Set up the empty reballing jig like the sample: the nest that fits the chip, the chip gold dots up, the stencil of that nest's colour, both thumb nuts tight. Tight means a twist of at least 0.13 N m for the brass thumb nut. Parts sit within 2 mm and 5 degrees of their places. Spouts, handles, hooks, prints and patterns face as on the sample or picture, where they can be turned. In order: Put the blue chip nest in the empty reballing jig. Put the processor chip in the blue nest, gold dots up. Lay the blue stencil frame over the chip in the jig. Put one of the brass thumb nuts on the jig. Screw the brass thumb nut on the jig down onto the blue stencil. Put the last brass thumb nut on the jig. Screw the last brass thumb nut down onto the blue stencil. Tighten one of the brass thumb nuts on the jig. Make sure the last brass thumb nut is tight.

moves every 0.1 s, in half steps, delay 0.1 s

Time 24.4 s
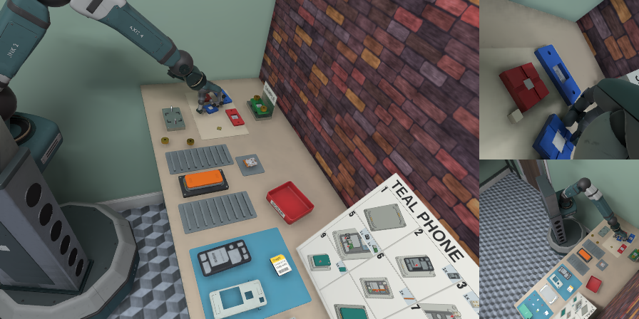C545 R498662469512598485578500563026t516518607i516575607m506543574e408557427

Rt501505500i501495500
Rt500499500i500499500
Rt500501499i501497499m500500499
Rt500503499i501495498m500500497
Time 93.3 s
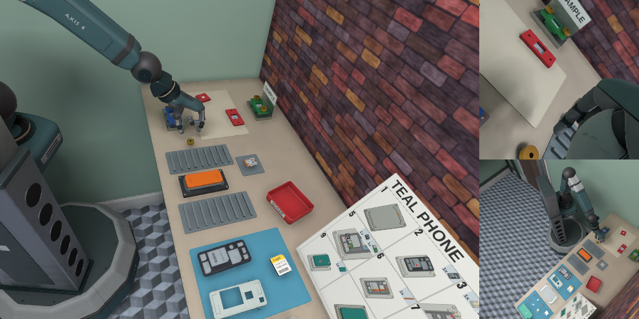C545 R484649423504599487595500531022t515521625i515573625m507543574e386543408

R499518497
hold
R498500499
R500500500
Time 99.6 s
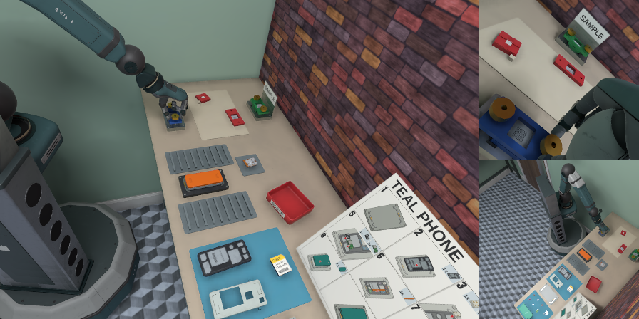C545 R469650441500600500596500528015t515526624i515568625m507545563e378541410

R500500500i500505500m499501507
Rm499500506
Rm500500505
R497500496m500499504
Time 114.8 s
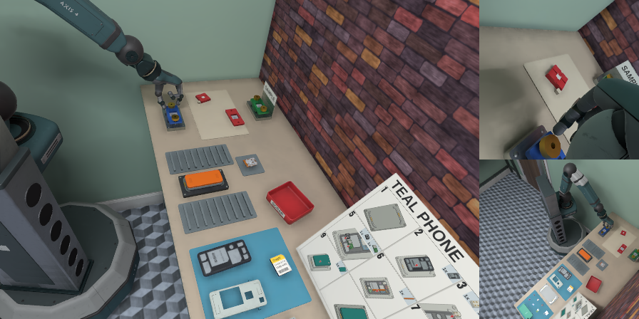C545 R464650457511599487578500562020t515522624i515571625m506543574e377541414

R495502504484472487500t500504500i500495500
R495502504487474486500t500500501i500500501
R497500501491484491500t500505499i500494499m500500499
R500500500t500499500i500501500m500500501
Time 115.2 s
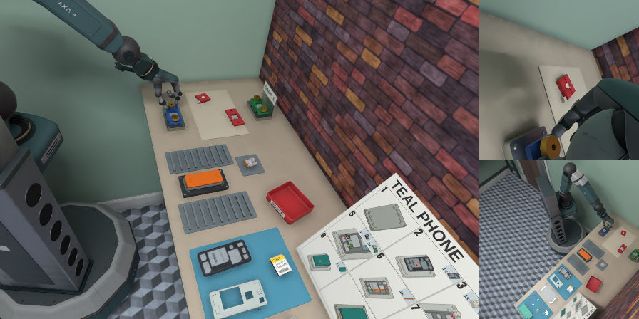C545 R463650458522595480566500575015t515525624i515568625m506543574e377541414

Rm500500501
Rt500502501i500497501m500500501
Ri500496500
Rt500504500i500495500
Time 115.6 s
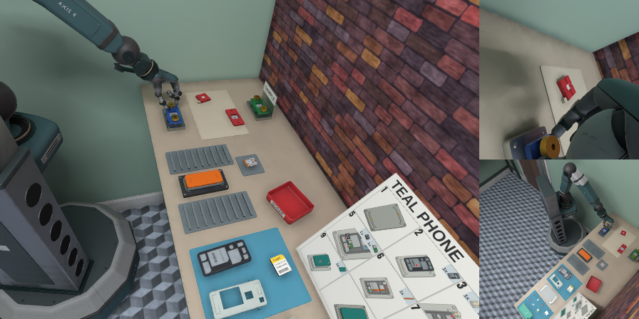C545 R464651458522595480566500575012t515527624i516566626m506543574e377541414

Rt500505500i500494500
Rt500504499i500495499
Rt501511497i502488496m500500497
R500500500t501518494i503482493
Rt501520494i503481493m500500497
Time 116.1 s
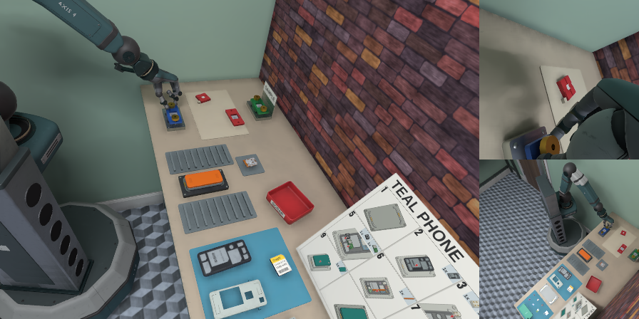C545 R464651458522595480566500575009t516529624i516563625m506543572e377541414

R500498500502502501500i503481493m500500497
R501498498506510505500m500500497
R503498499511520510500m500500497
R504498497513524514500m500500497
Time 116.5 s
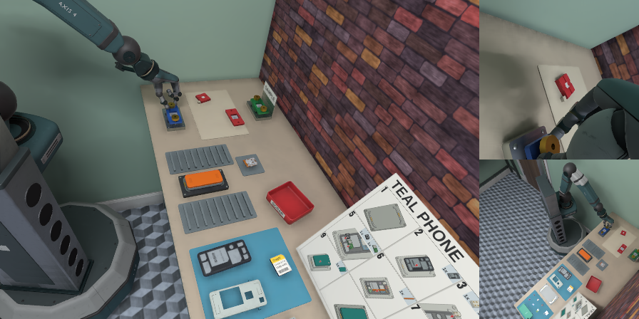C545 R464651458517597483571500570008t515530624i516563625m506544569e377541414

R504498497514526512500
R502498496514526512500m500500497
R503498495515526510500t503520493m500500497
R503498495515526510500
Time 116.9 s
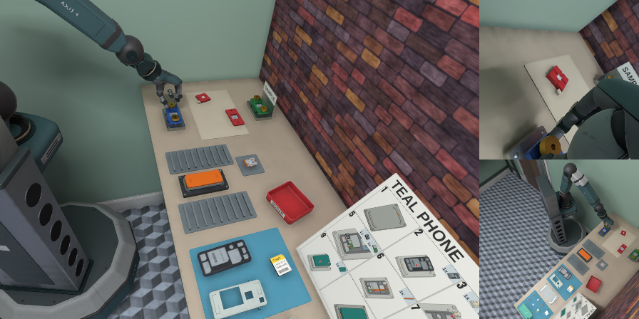C545 R464651458506599492584500555008t513530624i516563625m506544566e378541414

R503498495516526508500t505520494m500501498
R503500495516526508500
R501498494516526508500
R501500494517526506500
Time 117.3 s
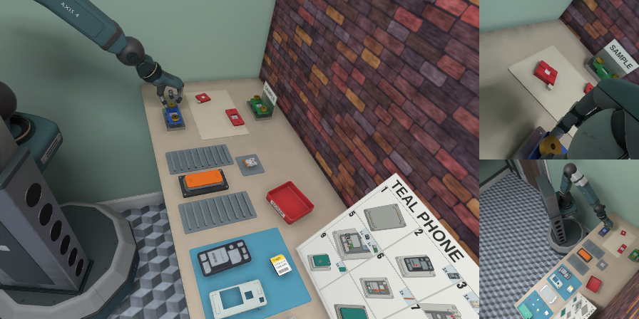C545 R464651457499600503593500538009t513530624i516563625m506545564e378541413

R501500494518526505500
R501500494518526505500t506520494m500500499
R500500491518526505500
R500500491518526505500
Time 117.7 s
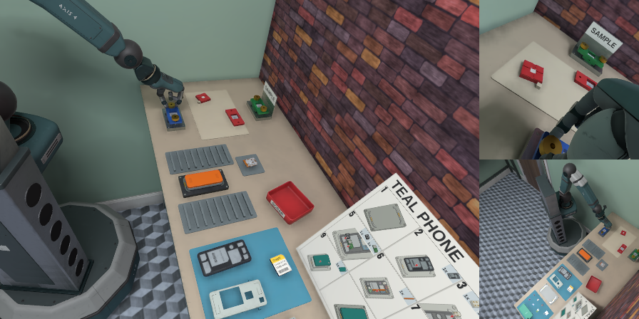C545 R464651457497599517598500519009t514530624i516563625m507545563e377541413

R499500493517524502500
R500500496511516501500
hold
hold
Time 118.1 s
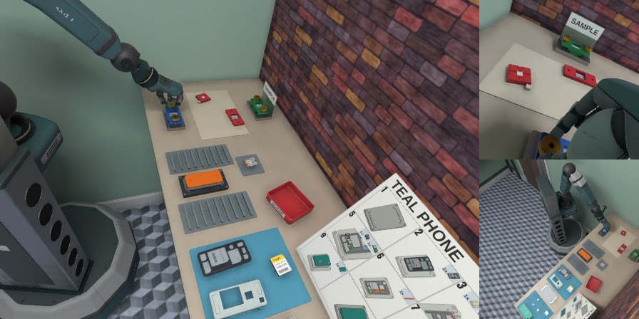C545 R464651457498597525600500508009t515530624i516563625m507545563e377541412

Rt504515496i502486496
R499498497500500500500t501505499i500495499
Rt500499500i500501500
Rt500497500i500503500
R501500498t500495500i500504500
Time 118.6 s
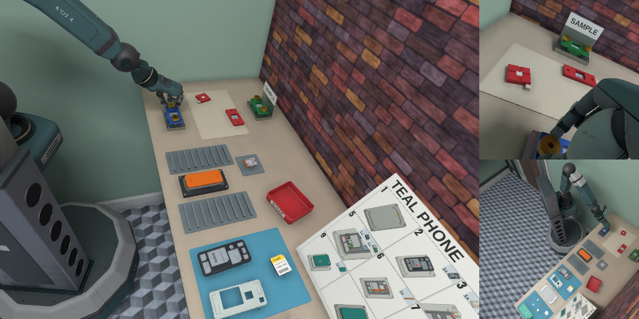C545 R464650457498597525600500508012t515528625i516565626m507545563e377541412

Rt500495500i499505500m500499505
Rt500497500i499503500m500498507
Rm500498508
R500500500498498499500m500500506
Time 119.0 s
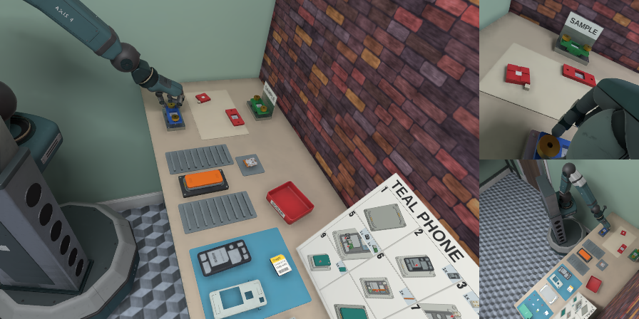C545 R464650456498597525600500508017t515524625i515569626m507543569e377541412

R501500503491488500500m500500502
R500500504485480499500m500500502
R499498506481474497500m500500502
R499498506482472495500
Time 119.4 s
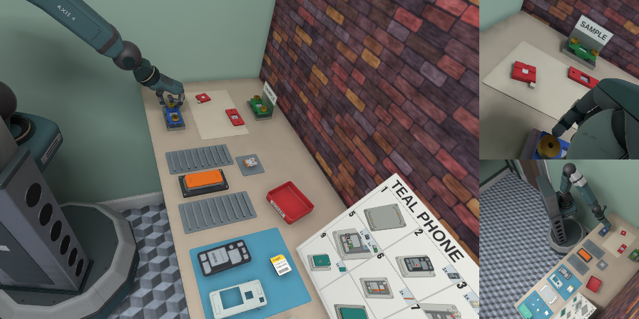C545 R464651457497599515598500520017t515524625i515569626m507542573e377541413

R499500506482474495500
R500500504482474495500m500501501
R500500504483474494500
R497500505484472492500
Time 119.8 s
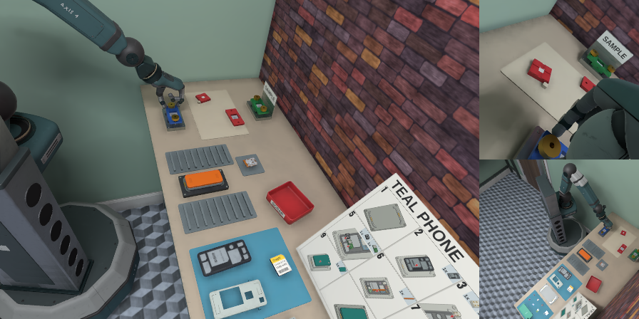C545 R464651457499600502592500539017t515524625i515569626m507543574e378541413

R497500505484472492500
R498498504484474492500
R498500504485474490500
R498500504487476491500
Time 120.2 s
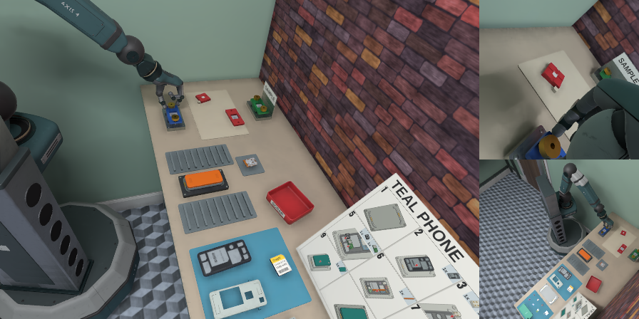C545 R464651457507599490582500557018t515524625i515569626m507543574e378541414

R498500504492486494500
hold
hold
R498500499500500500500t501506500i500494500
hold
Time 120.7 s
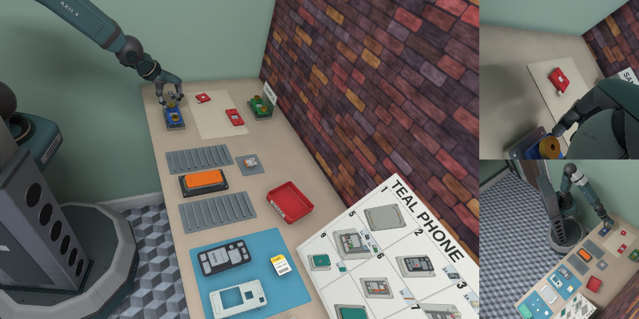C545 R464650458511599487578500562017t515524625i515569626m507543574e378541414

R500500500t500506500i500494500
Rt500505500i500496500
Rt500505498i500494498
Rt501513496i502487496m500500497
Rt502520493i503480492
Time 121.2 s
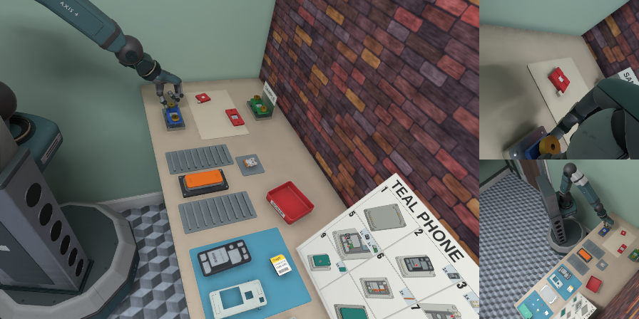C545 R464651458511599487578500562009t515529624i515563626m507544574e378541414

Rt502521493i503479492m500500497
Rt502521493m500500497
R501498498506510505500m500500497
R502498496513522509500m500500497
R503498495515526510500m500500497
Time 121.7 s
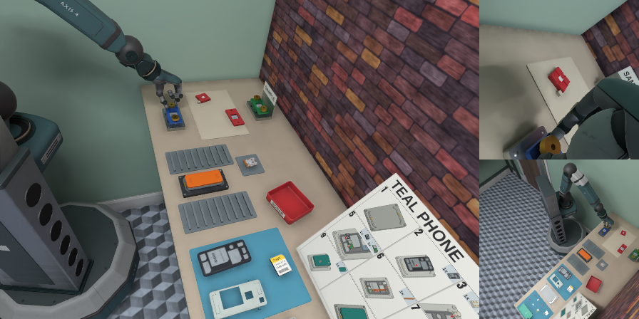C545 R464651458508599490581500558008t514530624i515563625m507544569e378541414

R503498495515526510500
R503500495516528508500t504521493m500500497
R502498492517528506500
R502498492517528506500t506521493m500500497
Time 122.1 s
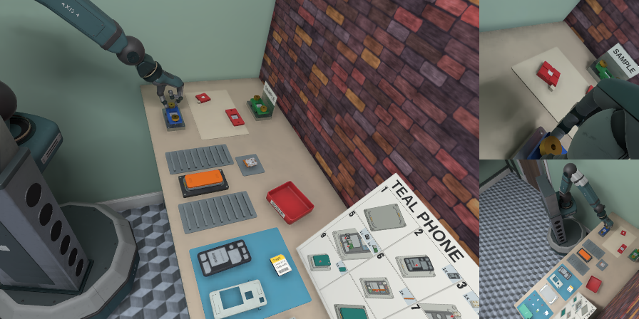C545 R464651458500600501591500541008t513530624i515563625m507544566e378541413

R502500492517528506500
R502500492518528505500
R500500491518528505500m500501499
R500500491519526503500
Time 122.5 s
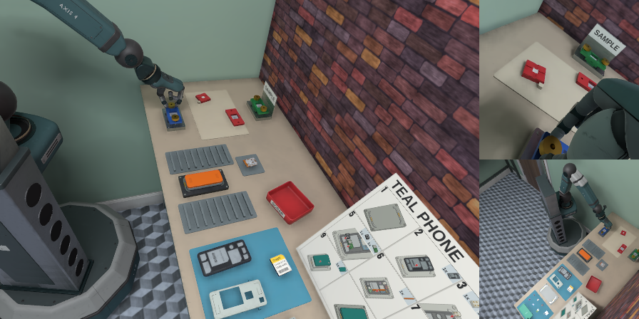C545 R464651457497599515598500522008t514530624i515563625m507544564e378541413

R500500491519524503500
R499500493513516502500
hold
hold
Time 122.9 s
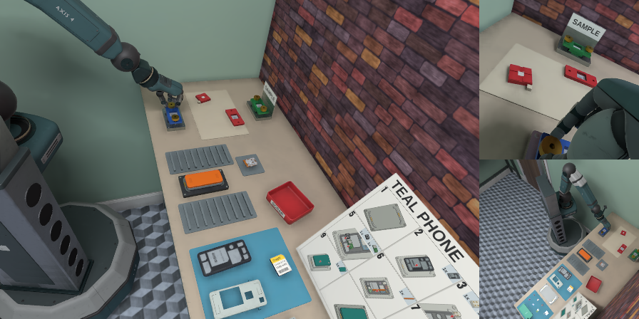C545 R464651457498597526600500508009t514530624i515563625m507545563e377541412

Rt504516495i503485495
Rt502505499i501495499
Rt500499500i500501500
Rt500497500i499503500
Rt500495500i500505500
Rt501491500i500509500m500499505
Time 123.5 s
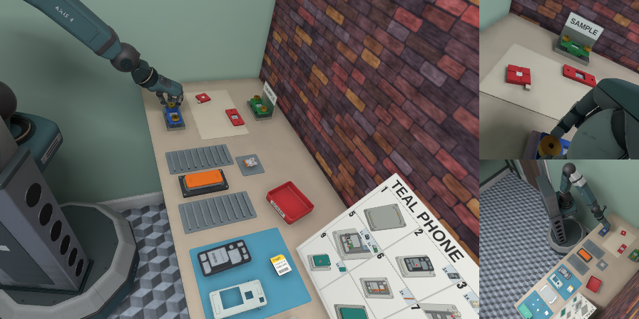C545 R464650457498597526600500508013t514527624i515566626m507545563e377541412

Rt501493500m500498507
Ri500505500m499498508
Ri500501500m499500506
hold
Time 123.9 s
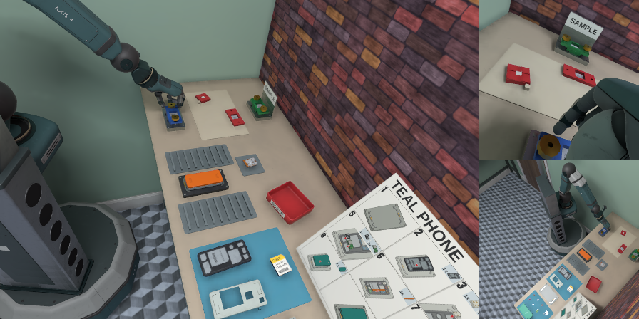C545 R464651456498597525600500508023t514520624i515574626m506543571e377541412

R501500498497498501500m500501503
R503498495489488499500
R505498489481478497500
R507498486478474495500
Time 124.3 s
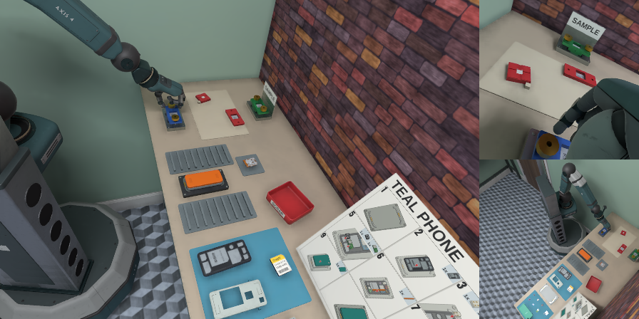C545 R464650455498598520599500513024t515520624i515574626m506544574e377541412

R507498481478474495500
R509498478478476495500
R508500475479476494500
R508500475479476492500
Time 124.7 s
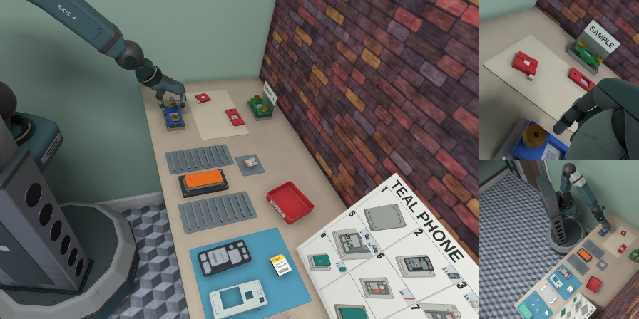C545 R466650451499600503595500532024t515520624i515574626m506544574e378541412

R508500475479476492500
R508500475479476492500
R507502477480476490500
R506502480481474488500
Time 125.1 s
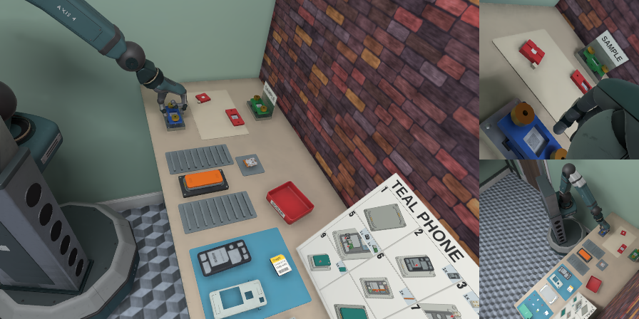C545 R468650445506599488587500549024t515520624i515574626m506544574e378541411

R503502486481476488500
R500500491488484492500
R500500496
hold
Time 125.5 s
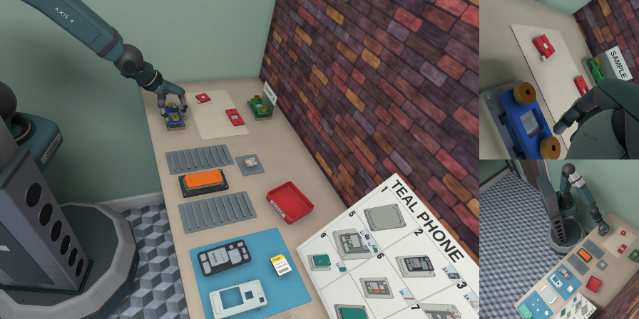C545 R469650442516597480579500561024t515520624i515574626m506544574e377541411

Rt501505500i500494500
hold
Ri500494500
Rt500504500i500494500
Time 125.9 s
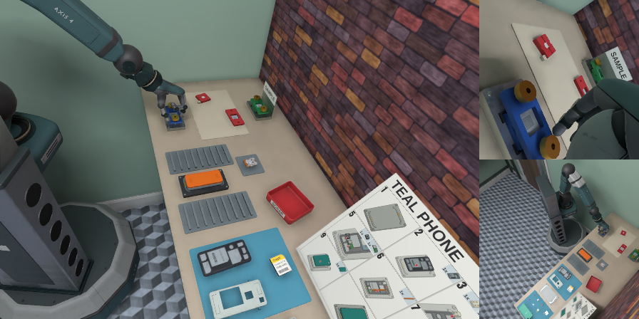C545 R469651442516597480580500561018t515524624i515569626m506544574e377541411

Rt500504500i500494500
Rt500504500i500494500
Rt500504500i500499499
R500500500t500504500
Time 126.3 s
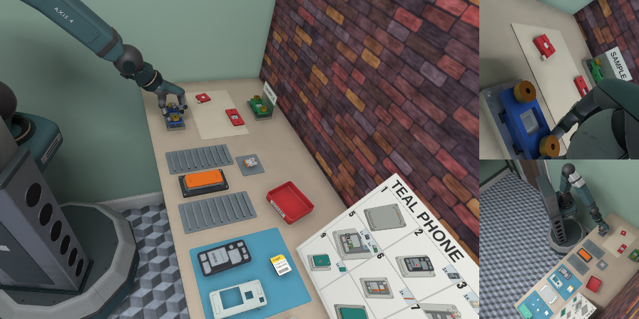C545 R469650442516597480580500561012t515527624i515565626m506544574e377541411

Rt500503499i501492498
Rt501511497i502484496m500500497
Rt501518494i503477493
Rt502520493i504477492m500500497
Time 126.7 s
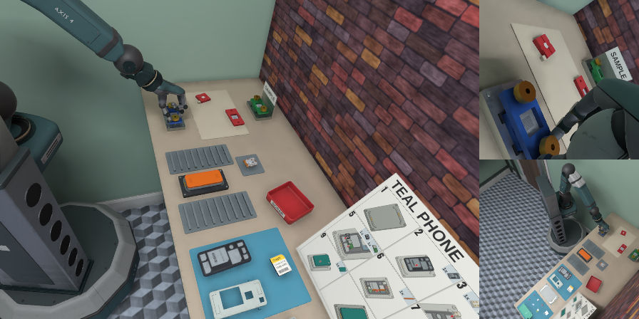C545 R469651442516597480580500561009t515529624i515563625m506544572e377541411

R498500499502502501500i504478492m500500497
R501500498506510505500m500500497
R502500496513520509500m500500497
R502498496515526510500m500500497
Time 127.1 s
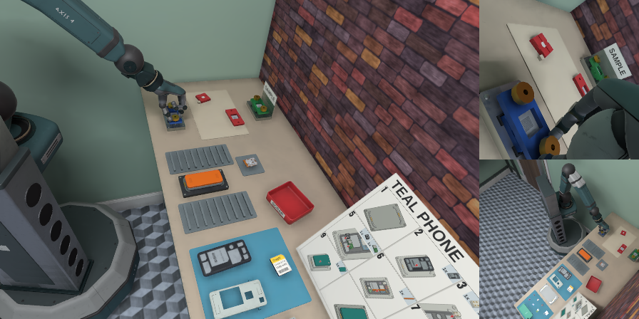C545 R469651442511598484584500554009t514529624i517562626m506544569e378541411

R501498494518528509500
R501500494518528509500t505520494m500500497
R502500492516526508500
R502500492517526506500m500500497
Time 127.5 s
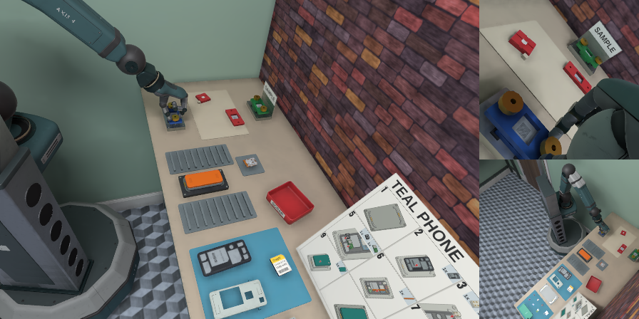C545 R469650442502600495593500537009t515529624i517562626m506544566e378541411

R500500491517528506500
R500500491518528505500
R499500493518528505500m500501499
R499500493519528503500
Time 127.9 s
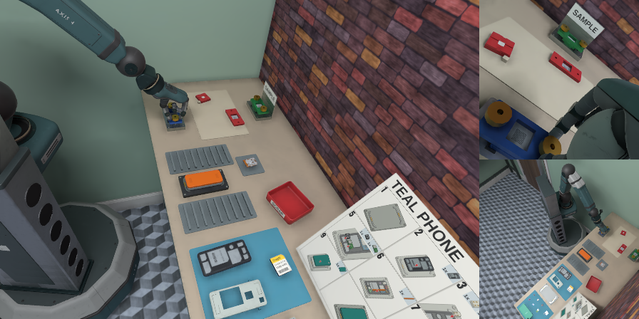C545 R469650442499600508599500517008t513530624i517562626m506544564e378541410

R499500493519528503500
R497500492520526501500t507519494
R497500492518524500500
R497500492511516501500
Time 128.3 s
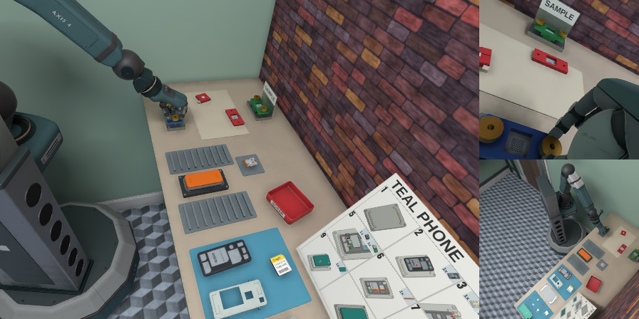C545 R469650441501598522600500498009t512530624i517562626m506545563e377541410

Rt509519494
hold
hold
Rt504510498i500489497
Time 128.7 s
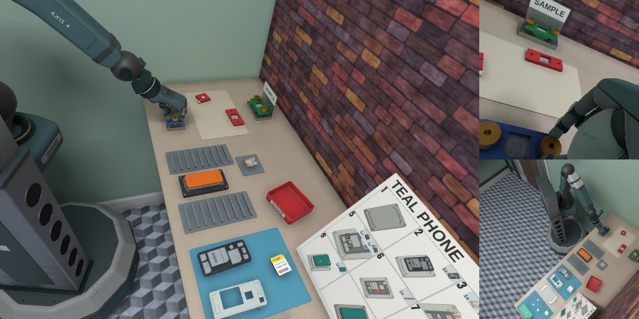C545 R469651441501597524600500495009t513530624i517562626m506545563e377541410

Rt499500500i500499500
Rt499498500i500502500
Rt500496500i501504500
Rt501494500i500506499m500499503
Rt502496500i499505499m500499506
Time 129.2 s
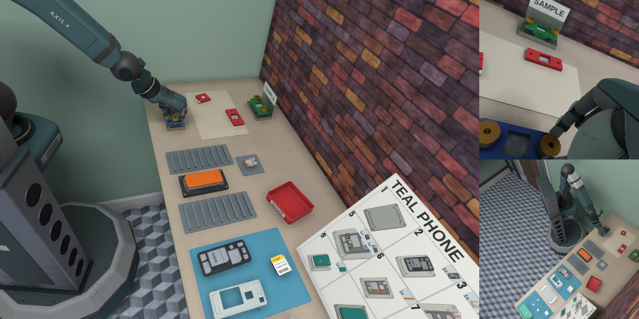C545 R469651441501597524600500495014t512527624i517567626m506545563e377540410

Rt502498500i498503499
Ri498500500m500500506
R500490500t501497500i499502500m500500506
R500474500
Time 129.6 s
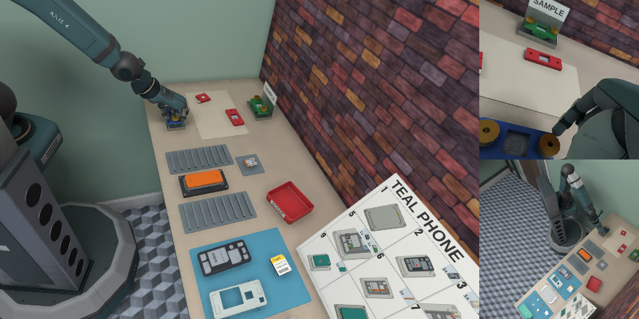C545 R469650441501597524600500495018t514524624i515570625m506544570e376540409

R500456500498498499500t501494501i500505500
R499444502495494502500
R499442502489486503500t501494500i500506500
R496448503485480503500
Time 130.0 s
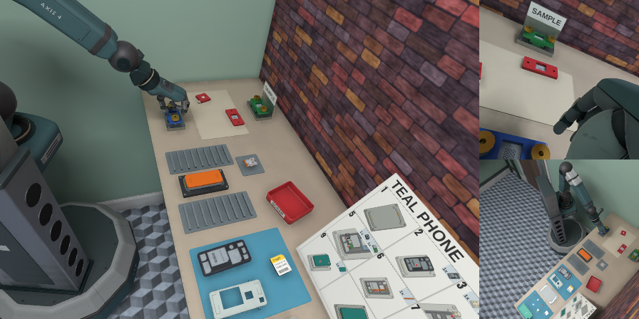C545 R469641441500598521600501499026t515518625i515575625m506544574e369539408

R495454502482478504500t500494500i500506500
R495456502481476506500
R496460503483476507500t500494500i500506500
R496464503486478506500
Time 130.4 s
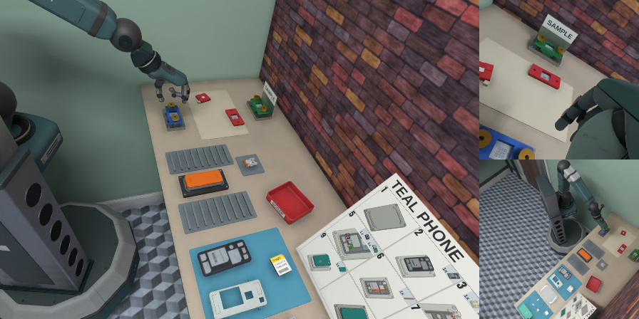C545 R468631440494600507599505515035t515513624i515581625m506544574e366539407

R496468503489482503500t500494500i500506500
R496474503492486503500t500495500
R499482502495490502500
hold
